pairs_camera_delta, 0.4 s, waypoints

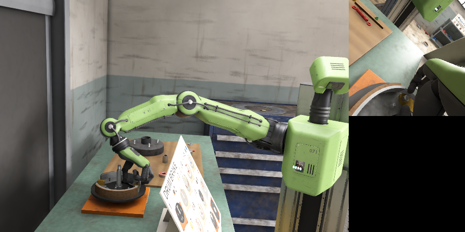R -130 242 1145, -8 99 7, 100 8 -4, 14, tips 17 26 106, 18 67 107, 6 44 71, -10 41 63. Base. Camera 1380, 6 -97 -22

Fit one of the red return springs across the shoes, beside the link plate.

position x=+5 y=-71 z=-16 rotation rx=-0.4 ry=+2.0 rz=+0.0 grip=-4 thumb thumb_x=+0 thumb_y=+3 thumb_z=+0 index index_x=+0 index_y=-3 index_z=-1 middle middle_x=+0 middle_y=+0 middle_z=+3 ring ring_x=+0 ring_y=-1 ring_z=+3 | base forward=+0 left=+0 turn_left=+0.0
